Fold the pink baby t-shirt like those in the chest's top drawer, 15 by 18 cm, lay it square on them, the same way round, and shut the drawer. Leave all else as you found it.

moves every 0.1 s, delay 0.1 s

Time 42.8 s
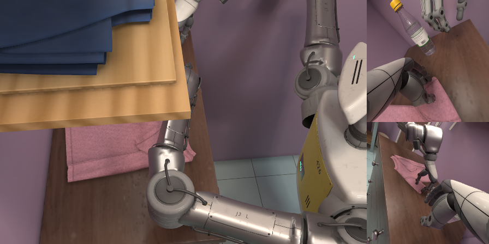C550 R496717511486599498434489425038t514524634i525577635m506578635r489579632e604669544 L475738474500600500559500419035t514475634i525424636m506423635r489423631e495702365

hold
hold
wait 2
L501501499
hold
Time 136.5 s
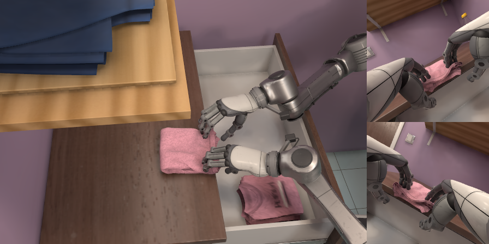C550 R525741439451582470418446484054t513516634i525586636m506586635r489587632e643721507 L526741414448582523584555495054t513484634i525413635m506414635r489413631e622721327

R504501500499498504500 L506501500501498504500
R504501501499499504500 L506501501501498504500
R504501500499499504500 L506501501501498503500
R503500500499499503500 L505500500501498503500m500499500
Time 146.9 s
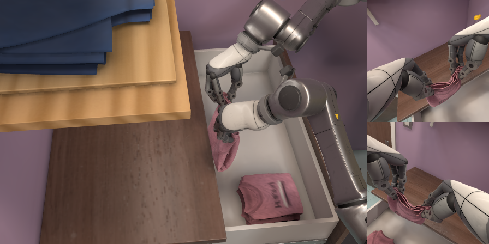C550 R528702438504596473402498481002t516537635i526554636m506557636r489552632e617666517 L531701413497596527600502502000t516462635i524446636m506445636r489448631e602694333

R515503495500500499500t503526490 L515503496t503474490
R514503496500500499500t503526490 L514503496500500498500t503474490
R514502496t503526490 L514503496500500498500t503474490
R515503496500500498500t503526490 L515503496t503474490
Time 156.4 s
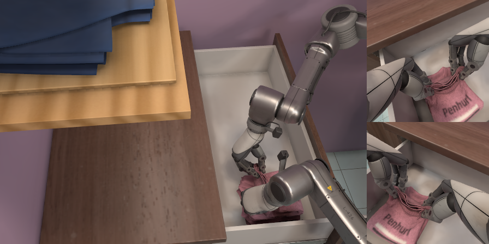C550 R557766425546586478411542481002t516537635i526554636m506556636r489552632e618694504 L558765400540586532591458500000t516462635i524446636m506445636r489448631e625722321

Rt503527490 Lt503474490
Rt503527490 Lt503474490
Rt503527490 Lt503474490
Rt503527490 Lt503474490
Rt503527490 L501499501t503474490
Rt503527490 Lt503474490
Rt503527490 Lt503474490
Rt503527490 Lt503474490
Rt503527490 Lt503474490
Rt503527490 Lt503474490
R500499499t503527490 L501500499t503474490
R499501499501500498500t503527490 L500501499500499498500t503474490
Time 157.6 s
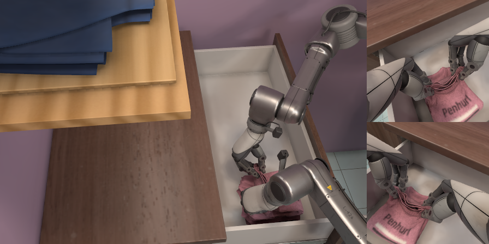C550 R557766425546586478411542481002t516537635i526554636m506556636r489552632e618694504 L558765400540586532591458500000t516462635i524446636m506445636r489448631e625722321

R498502499501501497500t503527490 L498503499500499497500t503474490
R498503499500501497500t503527490 L497503499501500497500t503474490
R498503500500500497500t503527490 L498503500501500497500t503474490
R498503500500500497500t503527490 L498503500t503474490
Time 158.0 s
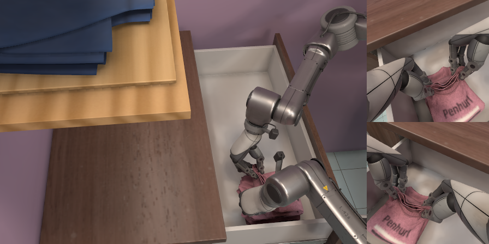C550 R556767424548585478413545483002t516537635i526554636m506556636r489552632e617694502 L557767400543584532589455500000t516462635i524446636m506445636r489448631e624722322

R498503500501500498500t503527490 L498503499500500498500t503474490
R498503499501500498500t503527490 L498503499500500497500t503474490
R499502499501500498500t503527490 L499502499t503474490
Rt503527490 L500501499500499499500t503474490
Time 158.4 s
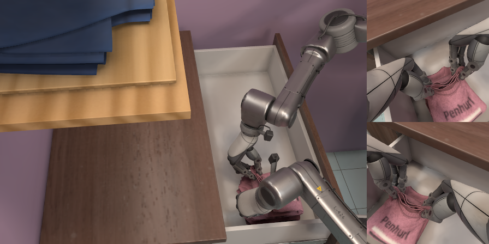C550 R555768424552583478414549483002t516537635i526554636m506556636r489552632e616694499 L556768400546582533587451500000t516462635i524446636m506445636r489448631e623721324

R501499500t503527490 Lt503474490
Rt503527490 L501499500500500500500t503474490
R501499500t503527490 Lt503474490
Rt503527490 Lt503474490
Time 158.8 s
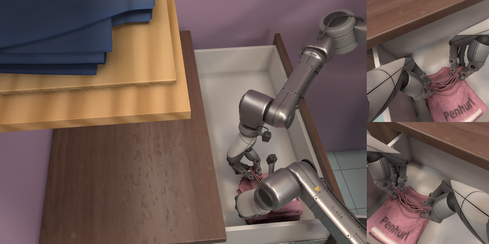C550 R554769424552582479415550483002t516537635i526554636m506556636r489552632e615694498 L556769400547582533587450501000t516462635i524446636m506445636r489448631e622721324

Rt503527490 Lt503474490
Rt503526490 Lt503474490
R501499500499500500500t501517494i497496498m500500498r500508501 Lt501484494i500505498m500499499r500492502
Rt498495498i501517502m500516500r500522502 Lt498506499i502485502m501481501r500482502
Rt496478499i500528501m500529501r500531500 Lt496523499i501469500m500469500r500466500
Rt496473499i500529499m500524499r500529499 L501500500t496528499i501470499r500472499
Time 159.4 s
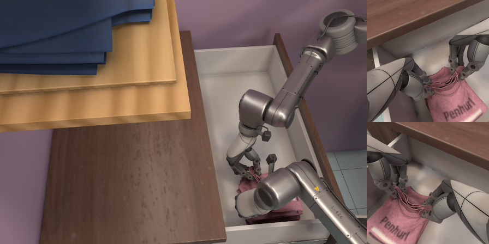C550 R554769424552582478415550482005t516538635i526558636m506561636r489560633e615694498 L556769400547582533587450501003t517461635i525443636m506440636r489441633e622721324

R501500500t497479500i498519498m500516499 Li499482498m500485498
Rt499492500i499511499m500508499r500508499 L501499500500501500500t499508499i499491499m500493499r500492499
R501499500499500501500t500499500r500504499 L501499500499501501500
R500499499499500502500i500502500m500502500 L500499500499500503500
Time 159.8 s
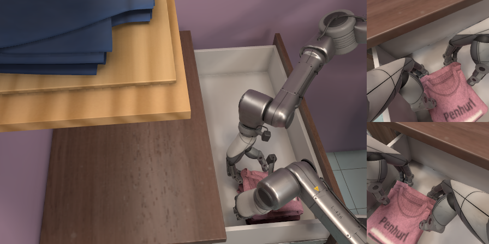C550 R554769424552582478415550482058t512512634i525586635m506587635r489588632e615694498 L556769400547582533587450500057t512487634i525414635m507414635r489413632e622721324

R499499500500501504500r500501500 L499498500500500504500
R499499499500501504500 L499498499500500504500
R499498499499500504500 L499499499500500504500
R499498499499500504500 L499499499500500504500
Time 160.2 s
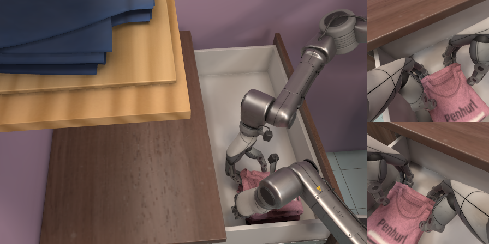C550 R553769424549584477413546483059t512513634i525588635m506589636r489590631e616695500 L555769400543584532589454500059t512487634i525411635m507411635r488410631e623721324

R499499500500500504500 L499499499500500504500
R499499500500500504500 L499499500499500504500
R499499500500500504500 L499499500499500504500
R499499500499500504500 L499498500500500504500
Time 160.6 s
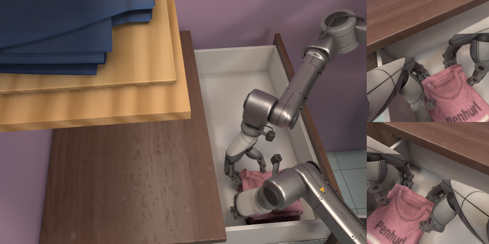C550 R552769424544587476410541482059t512513634i525588635m506589635r489590631e617696501 L554769400538587531591459501059t512487634i525411635m507411635r488410631e624722323

R499499500499500504500 L499499499500500504500
R499499499500500504500 L499499499500500504500
R500499499500500504500 L499499500500500504500
R500499499499500504500 L499499500499500504500
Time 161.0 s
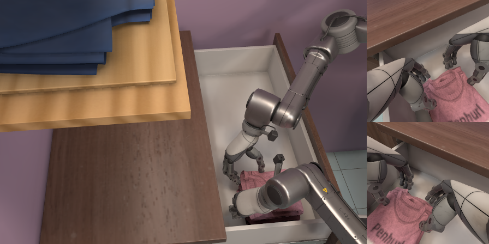C550 R551769424539589476408535482059t512513634i525588635m506589635r489590631e619697502 L553769400533589531594465501059t512487634i525411635m507411635r488410631e625723322

R499499500499500504500 L499499500499500504500
R499498499500500504500e500500501 L499499500500500504500
R499499499500500504500e500500501 L499499499500500504500
R499499499499500504500 L499499499500500504500
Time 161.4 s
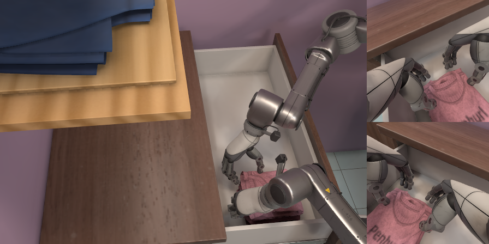C550 R550769424534591475406530482059t512513634i525588635m506589635r489590631e620698503 L552769400528591530595470501059t512487634i525411635m507411635r488410631e626724322

R499499500499500504500 L499499499500500505500
R499499500500500504500 L499499499500500504500
R499499500500500504500 L499499500499500504500
R499499499499500504500 L499499500499500504500
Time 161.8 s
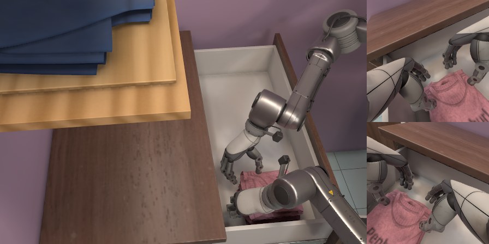C550 R549769424528593475405524481059t512513634i525588635m506589635r489590631e621699504 L551769399523593530597476501059t512487634i525411635m507411635r488410631e627725321

R499499500499500504500 L499499499500500504500
R499499500500500504500 L499499499500500504500
R500499499500500503500
hold
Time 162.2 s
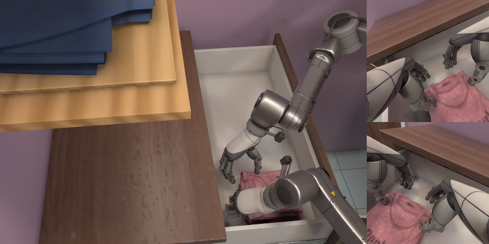C550 R548769424523594474404519481059t512513634i525588635m506589635r489590631e622700505 L549769399517594529598482501059t512487634i525411635m507411635r488410631e628725321

hold
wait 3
R501500501
hold
hold
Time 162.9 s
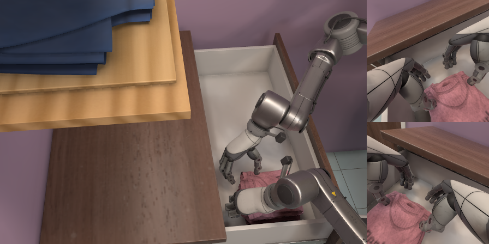C550 R548769424522594474403517481059t512513634i525588635m506589635r489590631e623701505 L549769399517594529598482501059t512487634i525411635m507411635r488410631e628726321

hold
R503491500t500502500i500499500m500498500r500499500 L503492500t500497500i500501500m500501500r500501500e497496498
R505484499t501505500i500495500m500495500r500495500 L504485500500499501500t501494501i500505500m500505500r500505500e496495496
R505480499t501508500i500492500m500492500r500492500 L505481499t501491501i500508500m500508500r500508500
